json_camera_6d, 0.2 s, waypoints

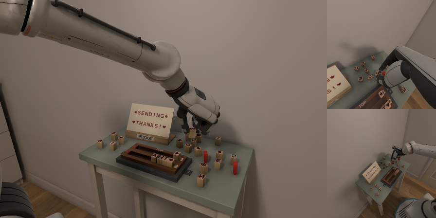R 99 66 711, -9 73 67, 99 3 11, 6, tips 21 47 176, 22 85 178, 9 64 89, -14 61 80, -31 59 72. Base. Camera 1238, -3 -94 -33
{"arm": {"position": [0.099, 0.066, 0.711], "rotation": [-0.062, -0.679, 0.732, 0.994, 0.025, 0.107], "gripper": 0.006, "thumb": [0.021, 0.047, 0.176], "index": [0.022, 0.085, 0.178], "middle": [0.009, 0.064, 0.089], "ring": [-0.014, 0.061, 0.080], "little": [-0.031, 0.059, 0.072]}, "base": [0.000, 0.000, 0.000]}

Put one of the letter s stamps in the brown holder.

{"arm": {"position": [0.086, 0.069, 0.707], "rotation": [-0.204, -0.668, 0.716, 0.964, -0.007, 0.268], "gripper": 0.000, "thumb": [0.022, 0.058, 0.173], "index": [0.024, 0.075, 0.175], "middle": [0.009, 0.063, 0.090], "ring": [-0.015, 0.061, 0.080], "little": [-0.030, 0.059, 0.073]}, "base": [0.000, 0.000, 0.000]}
